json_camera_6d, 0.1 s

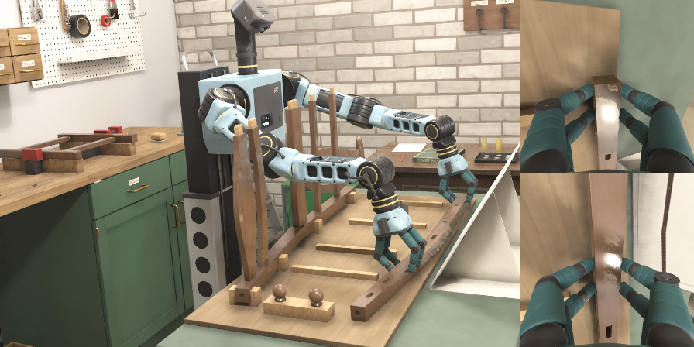R 325 207 1531, 31 95 4, 78 -23 -59, 26, tips 19 -21 129, 19 21 130, -19 21 130, -19 -21 130. L 603 74 2037, 33 94 8, 84 -25 -49, 26, tips 19 20 130, 19 -22 131, -19 -22 130, -19 20 130. Base. Camera 599, -7 -97 -22
{"right": {"position": [0.325, 0.207, 1.531], "rotation": [0.547, -0.215, 0.809, 0.778, -0.225, -0.586], "gripper": 0.026, "thumb": [0.019, -0.021, 0.129], "index": [0.019, 0.021, 0.130], "middle": [-0.019, 0.021, 0.130], "ring": [-0.019, -0.021, 0.130]}, "left": {"position": [0.603, 0.074, 2.037], "rotation": [0.442, -0.225, 0.868, 0.835, -0.249, -0.490], "gripper": 0.026, "thumb": [0.019, 0.020, 0.130], "index": [0.019, -0.022, 0.131], "middle": [-0.019, -0.022, 0.130], "ring": [-0.019, 0.020, 0.130]}, "base": [0.000, 0.000, 0.000]}

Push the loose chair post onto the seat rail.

{"right": {"position": [0.325, 0.186, 1.524], "rotation": [0.547, -0.217, 0.809, 0.775, -0.234, -0.587], "gripper": 0.011, "thumb": [0.019, 0.006, 0.116], "index": [0.019, -0.020, 0.103], "middle": [-0.019, -0.020, 0.104], "ring": [-0.019, 0.020, 0.104]}, "left": {"position": [0.603, 0.052, 2.031], "rotation": [0.442, -0.227, 0.868, 0.832, -0.258, -0.491], "gripper": 0.012, "thumb": [0.019, -0.011, 0.113], "index": [0.019, 0.024, 0.100], "middle": [-0.019, 0.023, 0.101], "ring": [-0.019, -0.023, 0.102]}, "base": [0.000, 0.000, 0.000]}
